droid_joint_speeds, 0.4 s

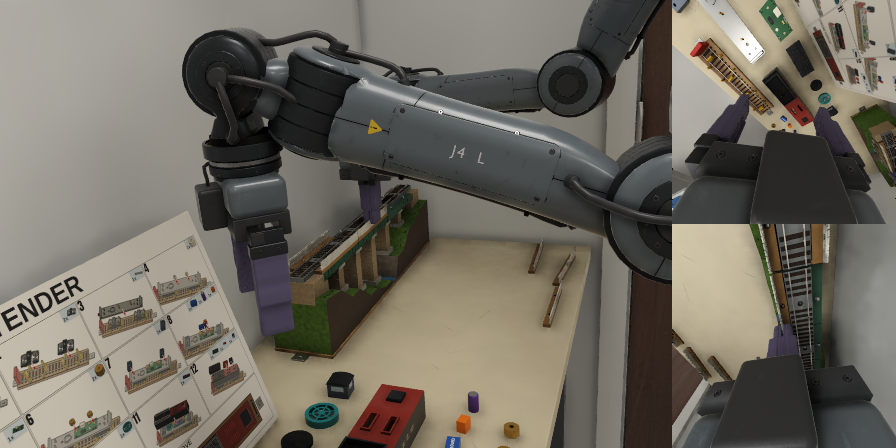R joints 22 5 16 69 -36 -92 -63, 540 -340 148, 0 0 -100, 99 -12 0, 1. L joints 13 5 -5 101 15 -114 25, 489 262 265, 0 0 -100, 57 -82 0, 94. Torso joints 717. Base. Camera 237 781 516, 30 -90 -31, -95 -29 -9

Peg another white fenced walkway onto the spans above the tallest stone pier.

[0.00, 0.00, 0.01, -0.01, 0.00, 0.00, -0.01, 0.85, 0.00, 0.00, 0.00, 0.00, 0.00, 0.00, 0.00, 0.00, 0.000, 0.000, 0.000, 0.000]
